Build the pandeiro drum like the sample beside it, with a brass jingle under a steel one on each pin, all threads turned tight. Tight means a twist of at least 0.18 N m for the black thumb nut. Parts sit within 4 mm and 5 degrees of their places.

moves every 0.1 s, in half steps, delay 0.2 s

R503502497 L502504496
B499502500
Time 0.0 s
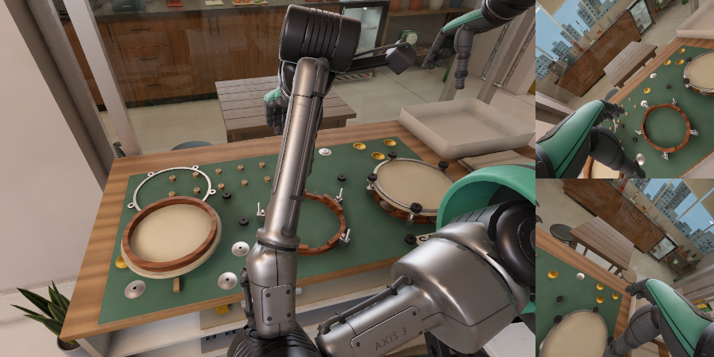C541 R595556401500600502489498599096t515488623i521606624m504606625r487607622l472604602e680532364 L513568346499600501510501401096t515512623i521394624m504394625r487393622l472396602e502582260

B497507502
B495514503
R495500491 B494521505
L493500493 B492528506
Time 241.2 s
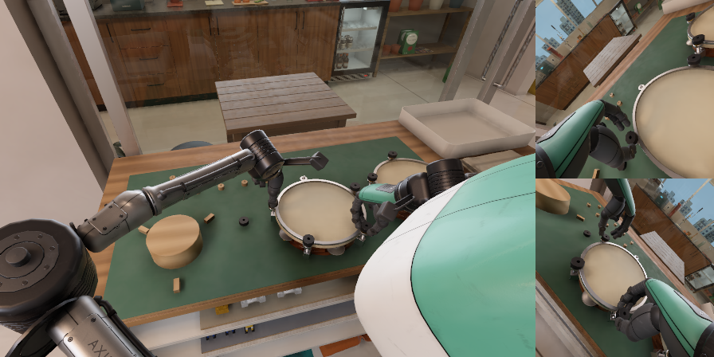C541 R553622350500600500470500595015t516533624i524561625m506566625r490541557l478541552e645579326 L501619371500600500514500401032t515476624i523430625m506430625r490459565l478461559e445562283

R500500494500512500500
Rt501515495i498492498m500490497 L502500496499498501500
Rt501517494i498491497m500489496r499501499
Rt501519493i498489496m500488495 L502502496
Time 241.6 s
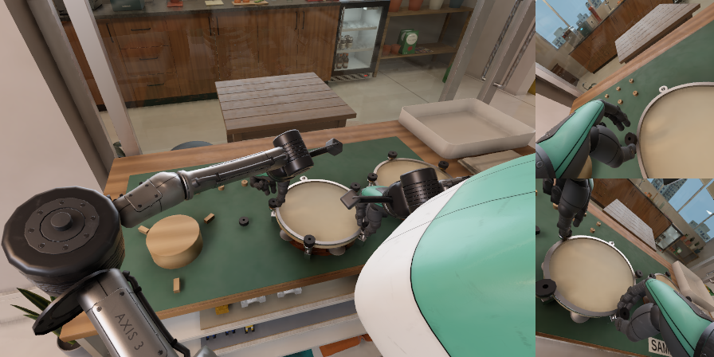C541 R553622350500600501498499600015t516533624i524561625m506565625r490542556l478542551e640577328 L502618371500600501541501409032t515476624i523430625m506430625r490459566l479461559e449561286

Rt501521493i498488496m500487495
hold
L499500496
Rt501521492
hold
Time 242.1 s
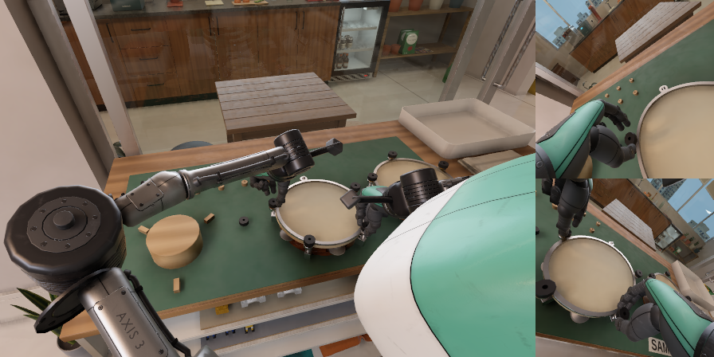C541 R553622350500600501499499600015t516533624i524561625m507566626r490543556l478542551e640577328 L502619371499600500541501409032t515476624i523430625m506430625r490459566l479461559e449560286

hold
Rt501514496i499492498m499491497 L500500492
R500496494t500503499i500498499m500498499 L499504487499500499500t500497500i500503500m500502500
R500484494t500499500i500501500m500501500 L498516489t500492500i500508500m500508500
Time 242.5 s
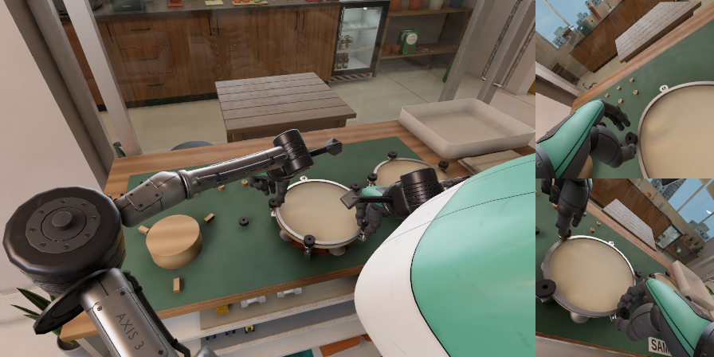C541 R553622350500600501499499600015t516533624i524561625m507566626r490543556l478542551e640577328 L501619371499600500541500409032t515476624i523430625m506430625r490459566l479461559e449561286

R500474497500492500500t500499500i499501500m500501500 L499528493t500498500i500501500m500501500
R500476497499454501500t500498500i499501500m500502500 L500522494t501491498i500504499m500504499r500500499l500500499
R502490496496410501500t500496500i500504500m500503500r500500501l500500501 L502510496500508500500t500501500i500501500m500503500r500500501l500500501e509510516
R506498495496384501500t499492500i500508500m500505500r500500503l500498504 L502502496500546500500i501500500e485520495
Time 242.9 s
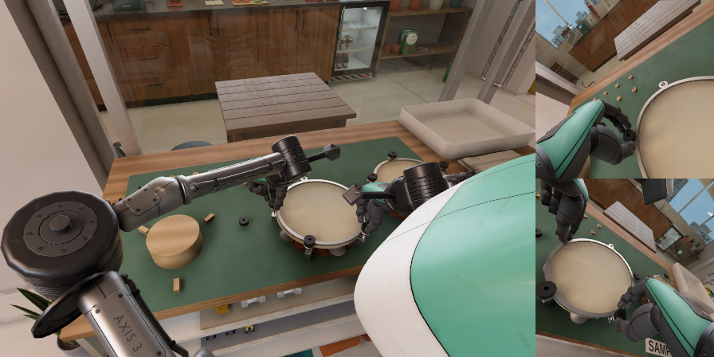C541 R553619350500600500487500599019t516531624i524563626m506567626r490543556l478542551e643576327 L501622369500600500541500409023t515471624i523434625m506434625r490459566l479461559e448562286

R507498496499380501500m500502500r501497505l500499503 L500502497500588500500m500501500l500500501
R504498499500386503500i500504500r500498506l501499504 L496504496500606497500t500493498i499504499m500503498r500500499l500500499
R501498499500394506500m500499499r500499503 L495502497500606497500t501485496i499508498m500506497r500500497l500500497e471552491
R503500500498398504500r500500502l501498504 L497500497500600497500t502478493i498512497m500509496l501500497
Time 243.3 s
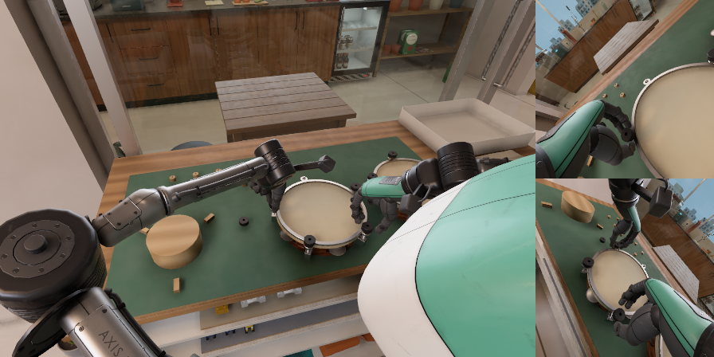C541 R554618350502600499426502568031t515524624i524570626m507571626r490541560l478541554e655582319 L501623369499600499503499400022t515472624i524434625m506436625r490459566l479461560e443565281

R503500500498402504500r500500502 L499500496501598499500t501482494r500500497
R501500499498402504500l501499503e451522547 L499500496501598499500t502481494i498513496m500509497r500500497l501499497e512578543
R499500499500396503500r500500502l500500502 L497500497500604497500i498514496
R500500500499388501500r500500502 L497502497500612497500r500500497
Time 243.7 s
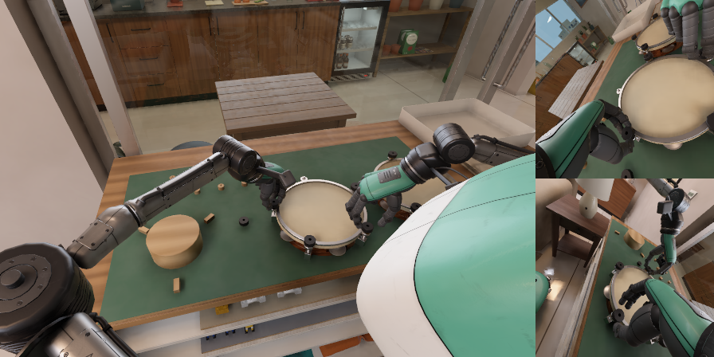C541 R555618351501600499400501505032t515523624i524570626m507570625r490540563l479539558e657586318 L500623370500600500439499421016t515467623i524434626m506438624r490460563l479461557e437573277

R500500497499382501500r500500502e395516569 L497502497501618499500r500500497l500500498
R500500497499388501500 L498502494500620500500
R500500497501426501500 L498502494500622500500t501482493r499499497l500500498e620512610
R499500496500468500500 L500504492500616500500
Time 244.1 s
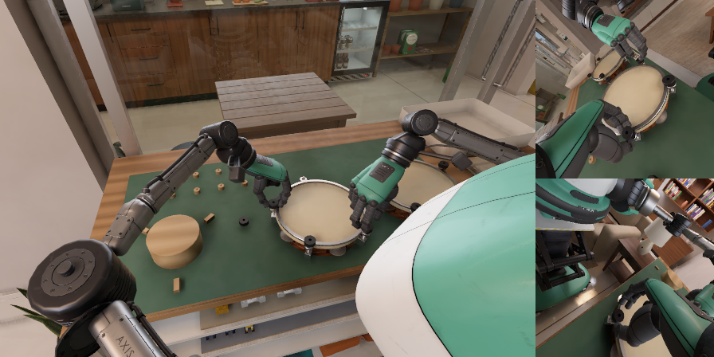C541 R555618351500600499431500427032t515523624i524570626m507570625r490540566l478539560e641589329 L500623370500600500400500496016t516466624i524434626m506438625r491460559l479460554e446585291

L502502490500576500500t500485495i498514496m500508497l500499498e606496574
L501502489500532503500t501483494m499509496r500499498
L498502489501508504500l500499499
L501502489r500499499
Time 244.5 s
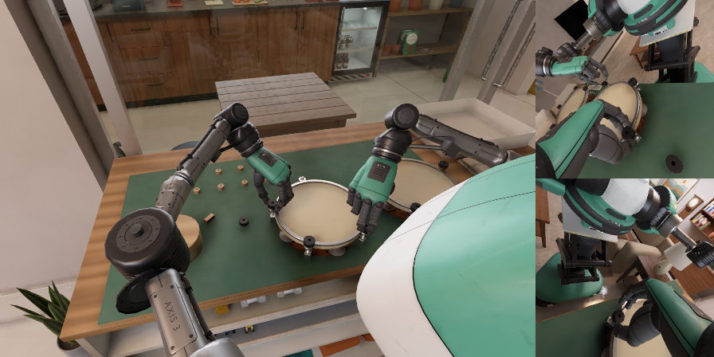C541 R555618351500600499442499418032t515523624i524570626m507570625r490540566l478539560e637590331 L500623370502600499412502548016t515467624i524434626m506438625r490459557l479459552e458584302

R500502497 Lr500498499
R501506499t500503500i500496500m500497500 Lt502487496i499510497m500506497r500499500
R500520497t500509500i500494500m500492500 Lt500496499i500503499m500502499r500501500
R500530497503500500500t500511500i500494500m500490500 L500496492t500501500i500499500m500499500
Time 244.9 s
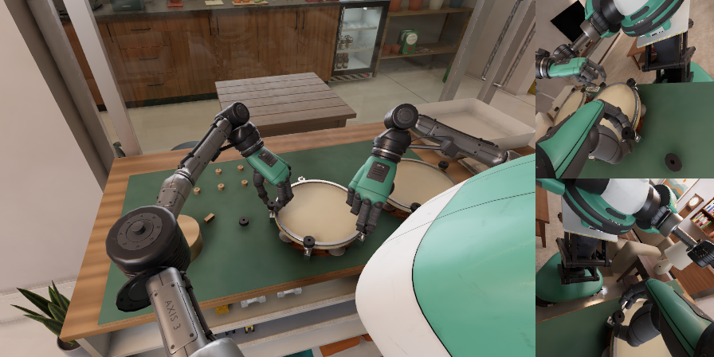C541 R554618351500600499442499418031t515524624i524570626m507570625r490540566l478539560e637590331 L500623370501600500413501549016t515467624i524434626m505438625r490457556l478458551e458583302

R500524497t500504500i500494500m500495500 L502484493t500501500i500499500m500499500
R500510497500510500500t500499500i500498500m500499500 L502472493501490501500t500502500i500499500m500499500
R500506497500550500500t500507497i499496498m499495497r500500499l501500499e519502491 L500476492501450504500t500503500i499499500m500499500
R500506497501594499500t501517494i499493497m499491496r500500497l501500497 L500490492501408504500t500507500i499496500m500495500r500500502l500501501
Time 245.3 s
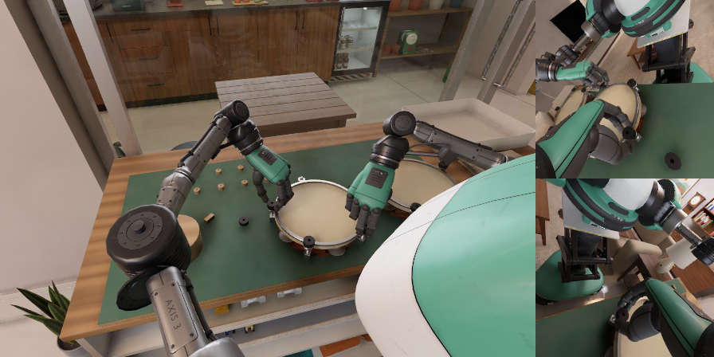C541 R554622351500600500441500419019t515529625i524563626m507565626r490540566l478539560e638591331 L499620370501600500411501547020t514468624i524431626m505435625r490459556l478458551e458582302

R500502494501618499500t502522492i498490496m499489495 L499498493503384503500i500498499m501495500r500499504l500501504e435502445
R499500496503622500500t502520493r500500497 L502496493503378500500t501505500r500501504l500501503
R499500496501618501500r500500497l501500497 L502498493503380500500m501498500r500501503l501501505e455482444
R499502496501616501500m500489496 L502502493503384500500r500503504l500500503
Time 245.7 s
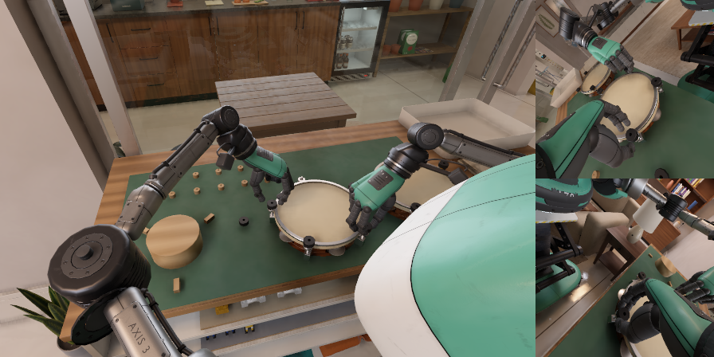C541 R554623351501600500402501478016t515532623i523561624m506564625r490540563l479539557e653589321 L499619369498600500402498478030t514475624i524429625m506431625r490458559l478460554e443581288

R499502496501610501500r500500497 L503500495503390500500t500501500l500500503
R499502496503604500500r500501497l500500498e490480509 L506500495504396499500r500501503l500500502
R499502496501602499500 L507500496503398500500e518462514
R499502496500604500500 L506502498503396500500e532458530
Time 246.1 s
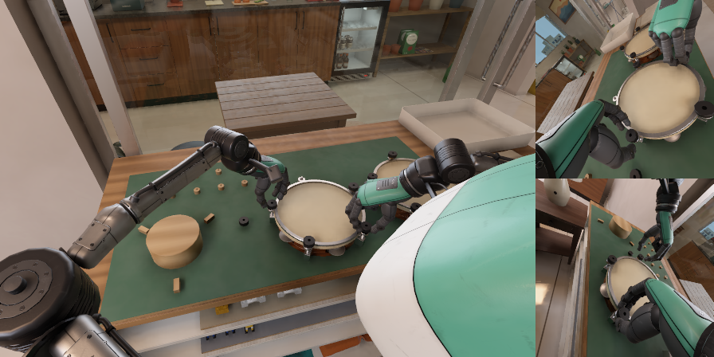C541 R554623350500600500414500552016t515532623i523561624m506565625r490540560l479539554e658585316 L500619369498600500445499416032t515476624i524429625m506430625r490461563l478460558e437575277

R500502497500608500500t501519494m499488496r500501498l500501499 L506500498503392500500r500499501l501500501
R500502497500614500500 L507500496503386500500r500499501
R499500496501602499500 L506500498501400501500r500499501l500501501e568472571
R499500496500562497500i499491497m500488495r499501499l500501499 L504500499500440500500r500499501l500501501
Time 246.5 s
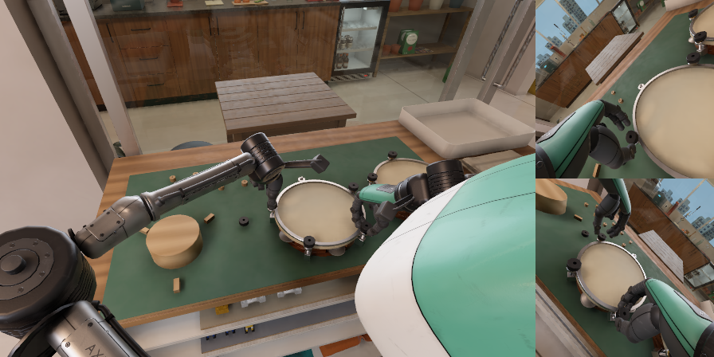C541 R553623351499600500472499596016t515532624i523562625m506565625r490541557l479540552e648580324 L500619369499600501516501401032t515476624i524429625m506430625r490460565l479460559e442566281

hold
L502500493500496500500
hold
hold
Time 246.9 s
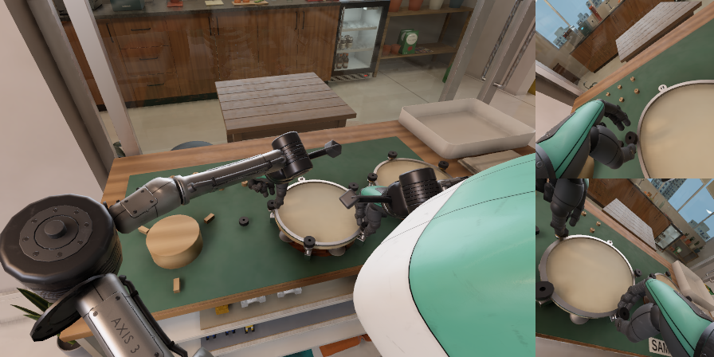C541 R553623351500600501499499600016t515532624i524561625m506565625r490542557l478541552e640578329 L501618369499600501542501409032t515476624i524429625m506430625r490460566l479461560e447563285

Rt500516495i499493498m499489496r500501499l500501499 L502516493497500500500m500501500
R500496494t500507498i499497499m500495498l500501500 L500530492496500498500t500495500i500506500m500507500
R500486494t500499500i500501500m500501500r500499500l500500501 L500526492t500490500i500511500m500511500
R500474494499492501500t500499500i500501500r500499501l500499501 Lm500505500
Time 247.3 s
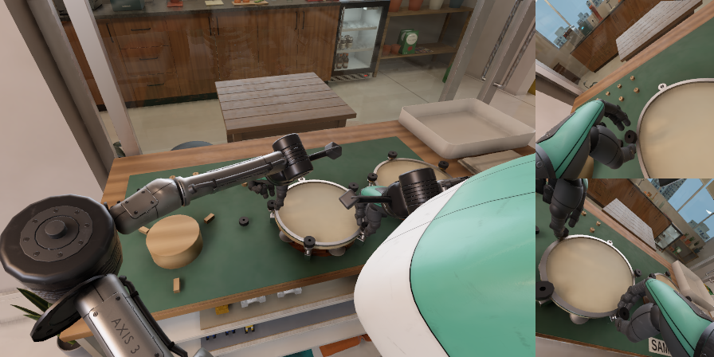C541 R553623350501600501499499600016t515532624i524562625m506565625r490543556l478542551e639578329 L501621368499600500542500409030t515475624i524431625m506431625r490460566l479461560e447564286

R502476496499454501500t500499500i500501500m500501500e541510480 Lt500498501i499502500m500499500
R503488495497410503500t500497500i500503500m500502500e573528459 L502500496500508500500t500497499i499501499m500502499l500500499
R506498495497384503500t500493500i500506500m500505500r500500503l501499503e584542450 L502502496500544500500t501489496i498506498m500508497r500500498l500500498
R506500498498378504500i500506500m500504500r500499504e565540456 L500504497499582499500t501486495i498509497m499509497r500500497l501500497
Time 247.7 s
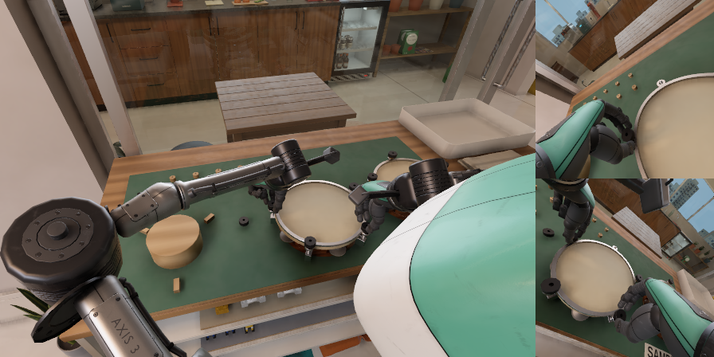C541 R553619350501600499470501595020t515530624i524564625m507567625r490542557l478541552e647578324 L501622368500600499540499408021t515471625i524435626m506435625r490460566l479461560e446564285

R504498499500382503500m500502500 L497502497500602497500
R503496500501386504500r500499506l501498503 L497502497500604497500t502484495i499510497m500509497r500500497l501499497
R504498499500390506500l501498503 L497502500500602497500t501481493i499511496m500509496r500500497
R504500502498394504500r500500504 L497502500500600497500l500500498
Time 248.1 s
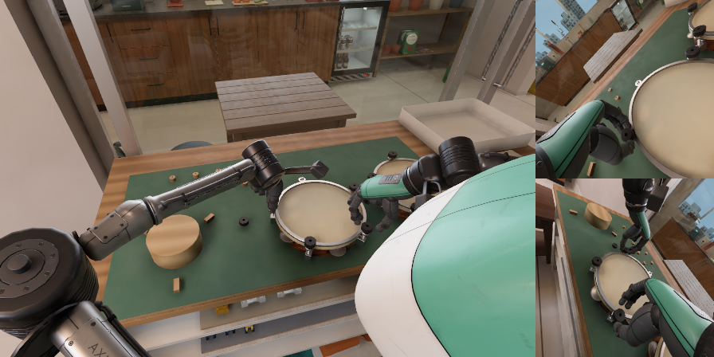C541 R554619350502600500410502543031t515524624i524569625m507570625r490541562l478539555e658584316 L500623368499600499479499402018t516469624i523436625m506438625r490460563l479461557e438571278

R503500500498392504500r500500502l500500502 L499502501500602497500i498511497r500500497l500500498
R501500499499386501500i500501501e423522563 L497502503499606499500m500508497l500500498
R501500499500380503500l500501501 L499502501500588497500
R500500500499378501500 L500502497500550497500t499482494r499499498l500499498
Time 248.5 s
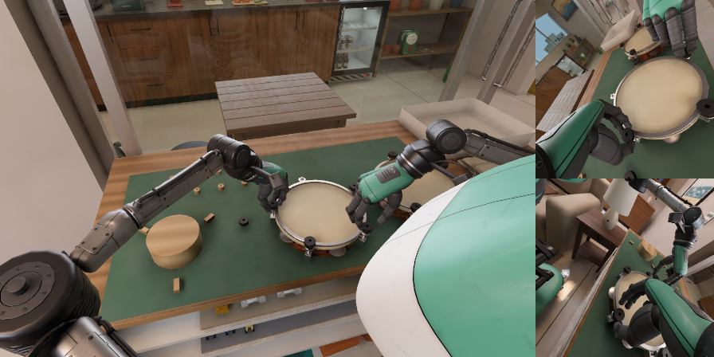C541 R555618351500600500402500480031t515524624i524570625m507570625r490540566l479538558e655588320 L500623369499600499427499432017t516469623i524436625m506438624r491460560l479460554e437578278

R499500499499404501500l500501501e399510555
R499500496500448500500
Lr500499499l500499499
hold
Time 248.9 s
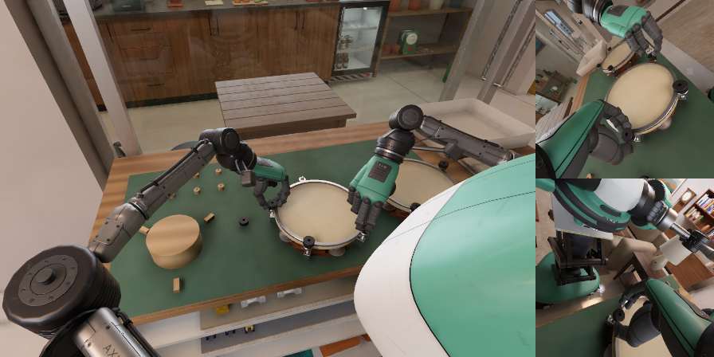C541 R555618351499600499442499419031t515524624i524571626m507570625r490540566l478539559e638590331 L500623369500600500409500458017t516469623i524436625m506438625r490459557l479459552e439582283

hold
Lr500499499
R500500497500500500500
Rt500497501i500502500m500502500 Lt499490497i499506498m500504498
L500500497t501500500i500501500m500501500r500501500
R500488497t500498500 Lt500501500i500499500m500499500
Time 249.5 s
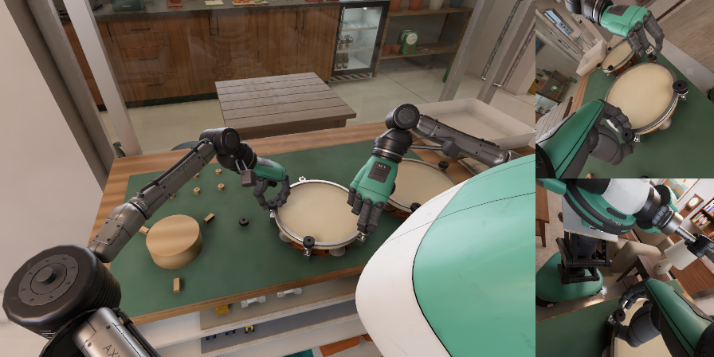C541 R555618351500600499442499418034t515522624i524572626m507571625r490540566l478539560e638590331 L500623369500600499409500458018t516469623i523436625m506438625r490458556l478459551e439582283

R500470497500502500500 Lt500501500i500498500m500499500
R507460507500510500500 L499492496t499502500i500498500m500498500
R520462522500520500500 L499474496t499502500i500497500m500497500
R529472533500528500500 L492462497500494500500t499507500i500493500m500491500r500501502l500500502
R529486530501536499500 L476462494500484500500r500501506l500501503
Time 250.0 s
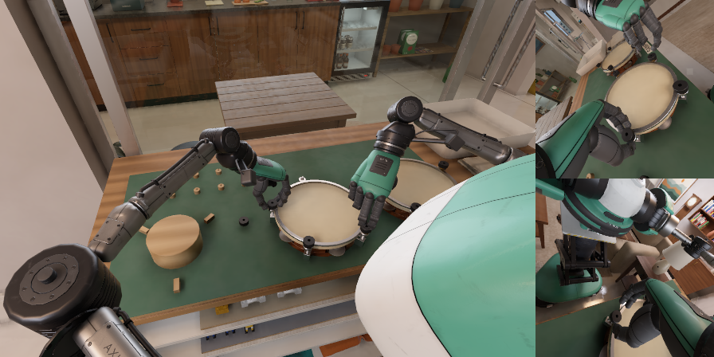C541 R556613352500600499439499421036t515521624i524573626m507572625r490540566l478539560e638588330 L500622369500600499409500458023t516472624i524433626m506435625r490459556l478459551e440581284

R524496524501540499500e507498496 L455476492500474500500i500496500l501502506
R519498521503540500500e509498495 L435490491500468500500t500502501
R520498522501540501500e509500495 L433506490501464501500i500501500m500500501r500500502l500500503
R523500525500542500500 L440522492501462501500r500500502l500500502
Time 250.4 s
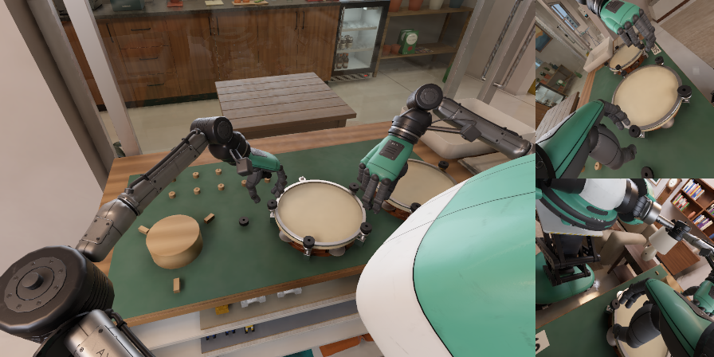C541 R561610359500600499421500438036t515521624i524573626m507572625r490540566l478539560e645586327 L494616369500600499415500447036t515478624i524427626m506427625r490460562l479460556e436579278

R524502527500542500500 L456542493500464500500m500501500r500500502l500500502
R524500530500542500500 L476554494500468500500r500500502
R528500531500542500500 L489558494500472500500r500500502
R531500534501540499500 L498550494501478501500
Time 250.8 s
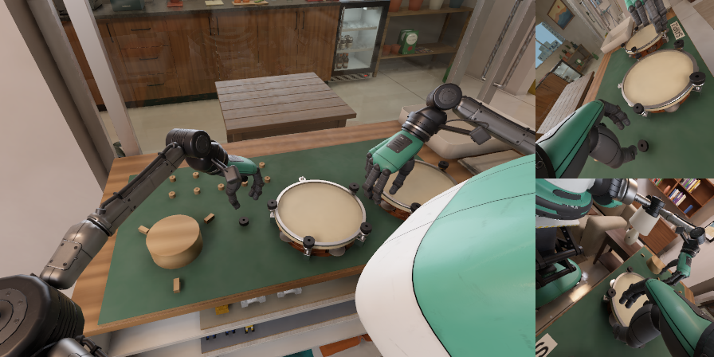C541 R565609364500600499408500460036t515521624i524573626m507572625r490540566l478539560e649586324 L483619368500600500429500429036t515479625i524428626m506427626r490460564l479460558e433581272

R531500534503540500500 L500536494500486500500
R531500534501542501500 L502518496500494500500
R532500536500542500500e497498503
R532500536501540499500e493496507
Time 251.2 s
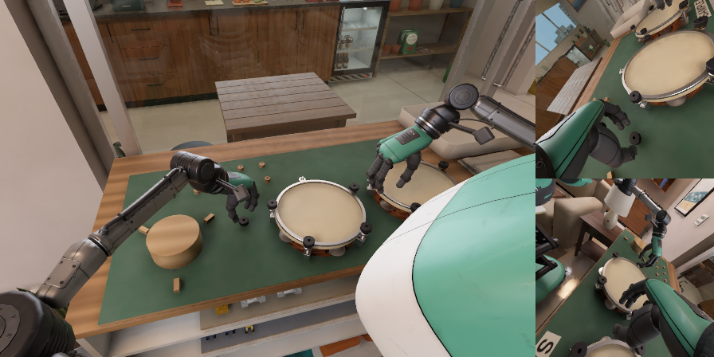C541 R571609372500600500400500492036t515521624i524573626m507572625r490540566l478539560e655586319 L482630368500600500442500419036t515479625i524428626m506428625r490460566l479460559e431584269

R530500537501540499500e491498508
R528500534503542500500e491500508
R529500533500542500500
R527500530500540500500
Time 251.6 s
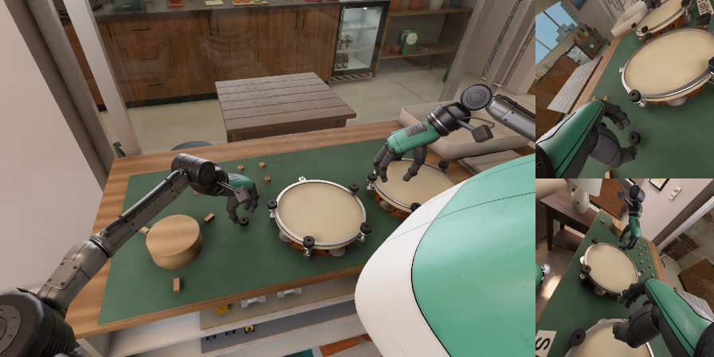C541 R577609380500600499402500520036t515521624i524573626m507572625r490540566l478539560e659585316 L482630368500600500442500419036t515479625i524428626m506428625r490460566l479460559e431584269

R525502528500540500500
R524504527501542499500
R521502524501542499500
R519502521503540500500
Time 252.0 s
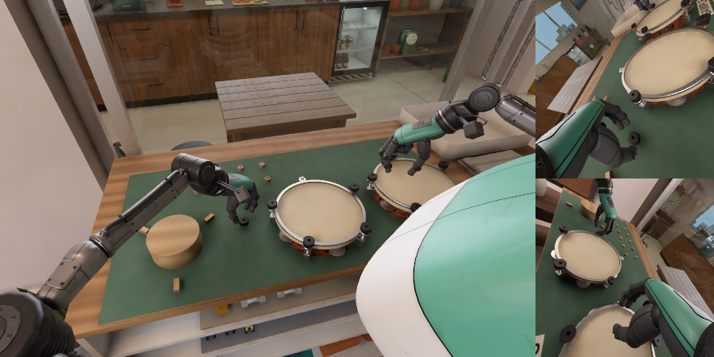C541 R583609387500600499412500547036t515521624i524573626m507572625r490540566l478539560e661585313 L482630368500600500442500419036t515479625i524428626m506428625r490460566l479460559e431583269

R520502522503538500500
R523504525500534500500
R524508527500528500500
R523514525500522500500
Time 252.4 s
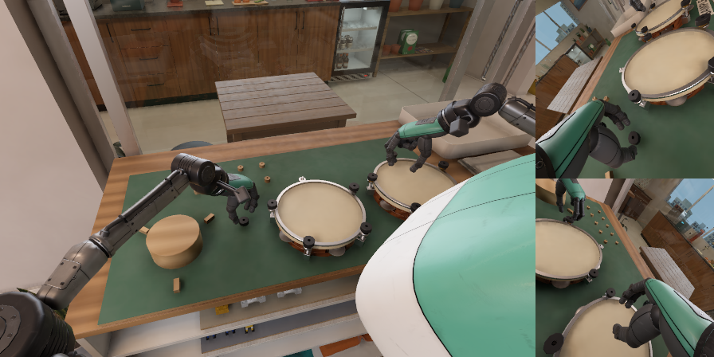C541 R586610392500600500426500568036t515521624i524573626m507572625r490540566l478539560e662585312 L482630368500600500442500419036t515479625i524428626m506428625r490460566l479460559e431583269

R519514518501516499500
R509508508
hold
hold
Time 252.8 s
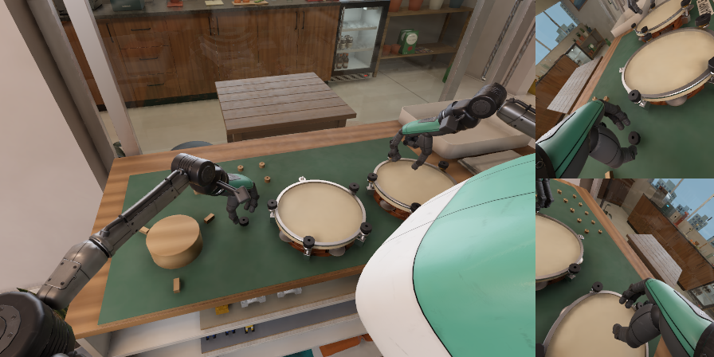C541 R591612397500600500439500579036t515521624i524573626m507572625r490540566l478539560e661585313 L482630368500600500442500419036t515479625i524428626m506428625r490460566l479460559e431583269

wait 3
L500500497
hold
hold
R499500496
hold
hold
R502500496 L500514494
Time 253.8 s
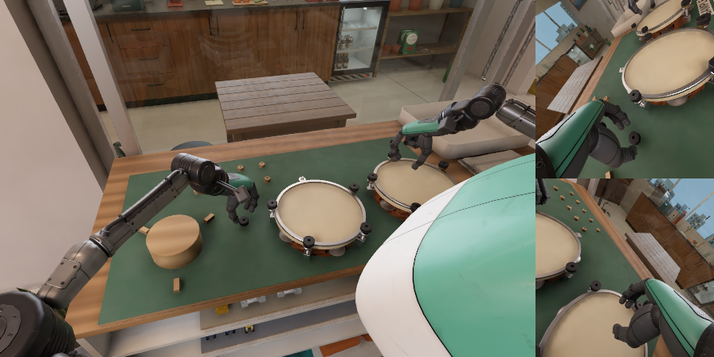C541 R591612398501600500439500579036t515521624i524573626m507572625r490540566l478539560e661585313 L482630368500600500442500419036t515479625i524428626m506428625r490460566l479460559e431583269

L500528494
L500534494
L500526494t500496500i500503500m500503500
L500516494t500494500i500506500m500505500
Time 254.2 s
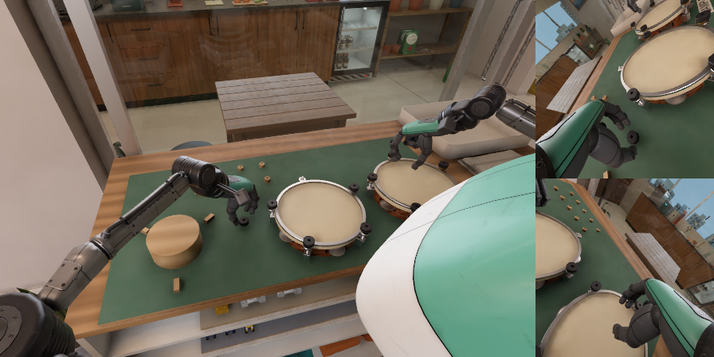C541 R591612398501600500439500579036t515521624i524573626m507572625r490540566l478539560e661585313 L482633368500600500442500419036t515479625i524428626m506428625r490460566l479460559e431585269

Lt500494500m500505500
Lt500495500i500506500m500505500
Lt500495500i500506500m500505500
Lt500495500i500506500m500505500
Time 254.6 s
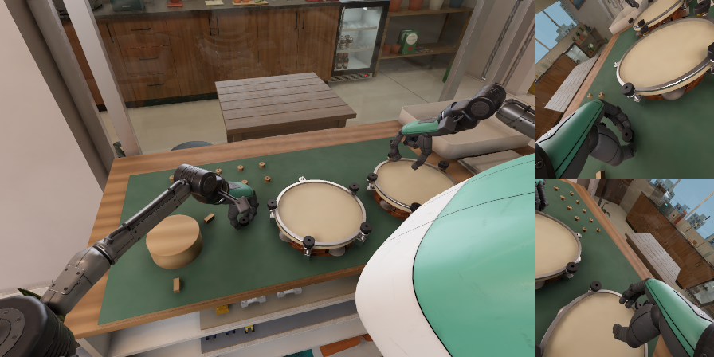C541 R591612398501600500439500579036t515521624i524573626m507572625r490540566l478539560e661585313 L482636367500600500442500419025t515473625i524433626m506433625r490460566l479460559e431586268

Lt500500499m500505500
Lt500494498i499503499m500502499
Lt501488496i499504498m500503498r500500497l500500498
Lt501482495i499506498m500505497
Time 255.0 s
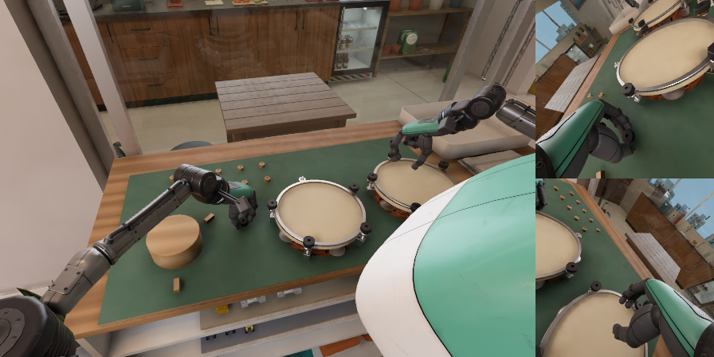C541 R591612398501600500439500579036t515521624i524573626m507572625r490540566l478539560e661585313 L482636367500600500442500419020t515473625i524438626m506437626r490460566l479460559e431586268

Lt501484496i499507498r500500497l501500497
L502490496500498500500t501486496r500500497
L502476496500496500500m499507497r500500497l501499498
L500454497501492501500r500500497l500500498e513486526
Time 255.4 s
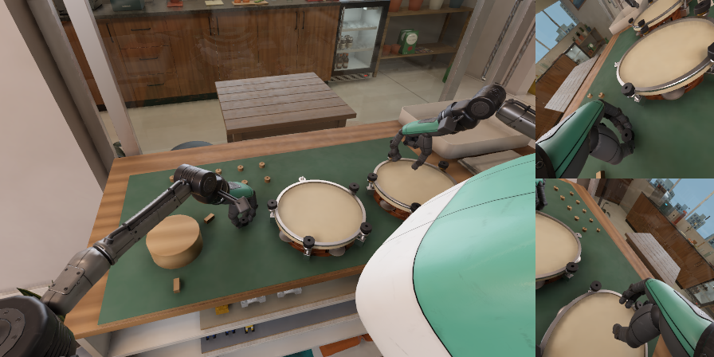C541 R591612398501600500439500579036t515521624i524573626m507572625r490540566l478539560e661585313 L482636367500600500442500419018t515469624i524437626m506436625r490460563l479460557e431585268

Re477496526 L503436497500484500500e517476531
L515422508500478500500r500499497l500500498e522468540
L533418519500474500500
L552436534500470503500
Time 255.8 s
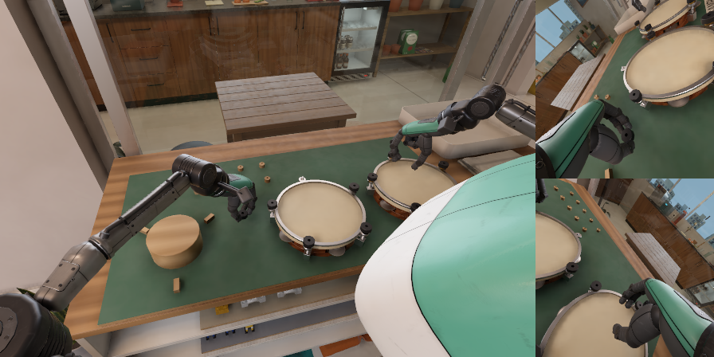C541 R591612398501600500439500579036t515521624i524573626m507572625r490540566l478539560e661585313 L482628368500600500447500415018t515469624i524437626m506437625r490460560l479460554e431582268

L570460545499466501500i499508497r499499498l500499498
L582482553500466500500
L586492557501468501500e582474598
L587500559501468501500
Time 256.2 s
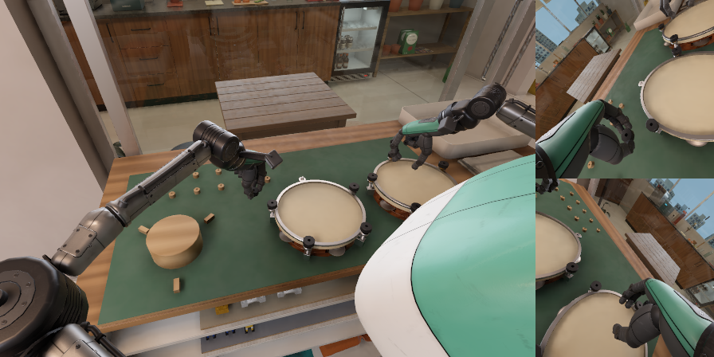C541 R591612398501600500439500579036t515521624i524573626m507572625r490540566l478539560e662584312 L493615376500600499468499405017t515469624i524438625m505437625r490459557l479459552e439573281

L586502557503468500500r500498499l500499499
L576508550503470500500
L564510542501474499500
L549514531500482500500
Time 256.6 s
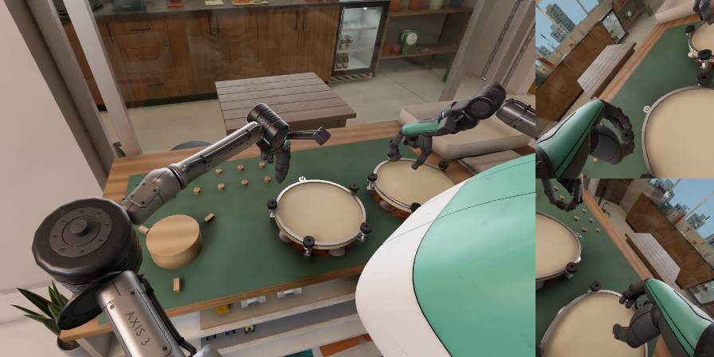C541 R591612398501600500439500579036t515521624i524573626m507572625r490540566l478539560e662584312 L508614387499600499487499401017t515469624i524438625m505437625r490458556l478459551e451568292

L538516522500490500500
L522514510
L508508500503498500500
Le522510515
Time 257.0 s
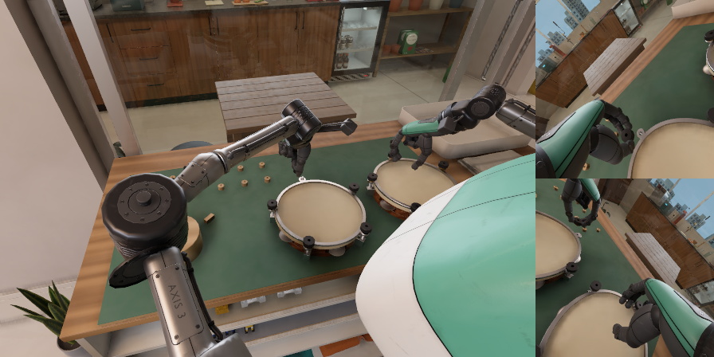C541 R591612398501600500439500579036t515521624i524573626m507572625r490540566l478539560e662584312 L518616395500600499501499400017t515469624i524438625m505437625r490457555l478458551e463568301

hold
hold
hold
L507508496
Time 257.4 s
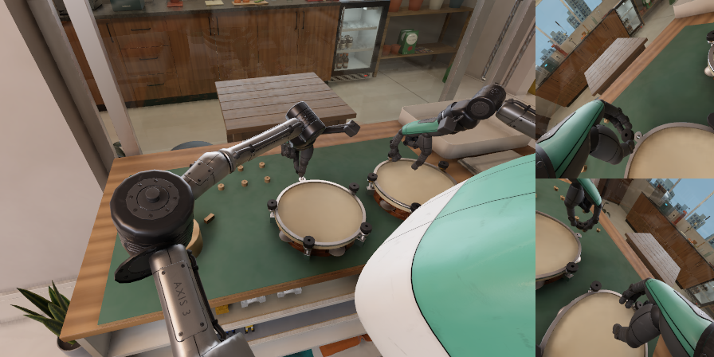C541 R591612398501600500439500579036t515521624i524573626m507572625r490540566l478539560e662584312 L519617396499600500502500400017t515469624i524438625m505437625r490457555l478458551e464567301

L512516495
L512518495
L507514496
L503510495
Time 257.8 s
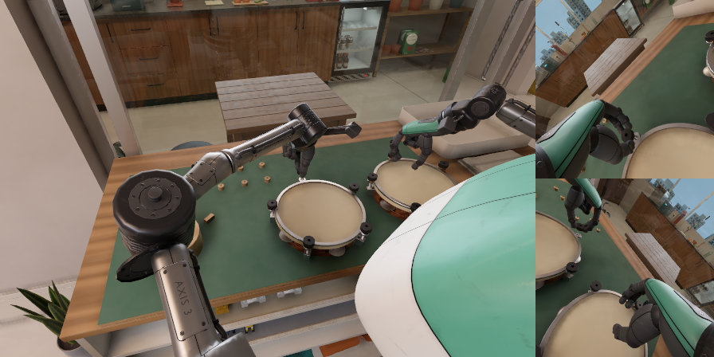C541 R591612398501600500439500579036t515521624i524573626m507572625r490540566l478539560e662584312 L521618396500600500502500400017t515469624i524438625m505437625r490457555l478458551e465568302

L498508494
L496504496
L499504499
L501504499
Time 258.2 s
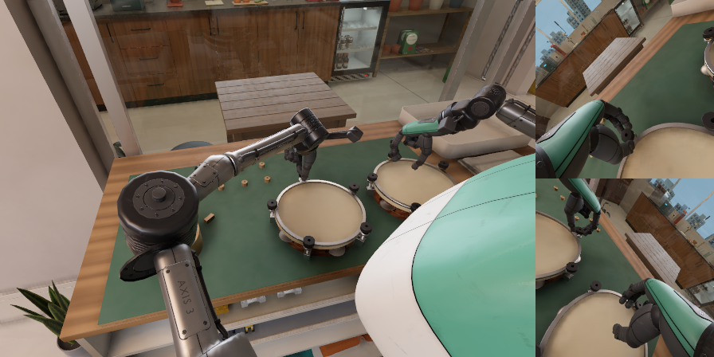C541 R591612398500600500439500579036t515521624i524573626m507572625r490540566l478539560e662584312 L521621396500600500502500400017t515469624i524438625m505437625r490457555l478458551e465569302

L504504496
L503502495
L502502493
hold
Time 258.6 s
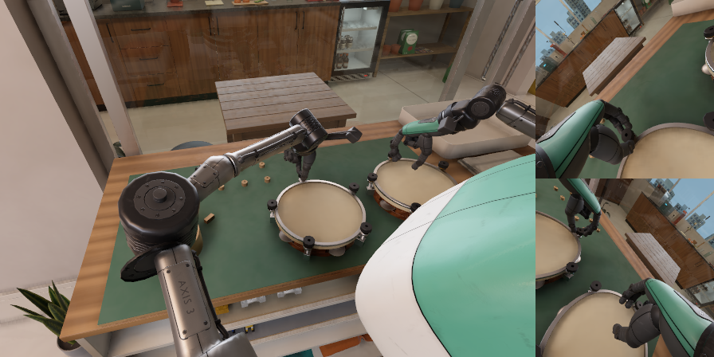C541 R591612398501600500439500579036t515521624i524573626m507572625r490540566l478539560e662584312 L521621396499600500502500400017t515469624i524438625m505437625r490457555l478458551e465569303

L500504494
Li498509497m501505498
hold
hold
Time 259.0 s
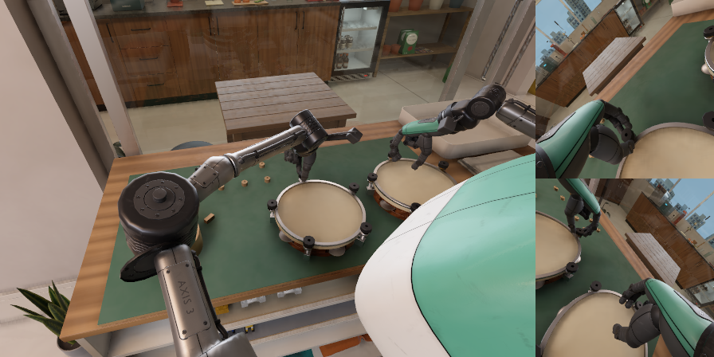C541 R591612398501600500439500579036t515521624i524573626m507572625r490540566l478539560e662584312 L521622396500600500502500400017t515469624i525438625m505437625r490457555l478458551e465569303

L500502494499540499500t503481494i497512496m500509497
L500502494497582500500t503479493i497513496
L498502494499602499500m500510496
L498502494500602497500
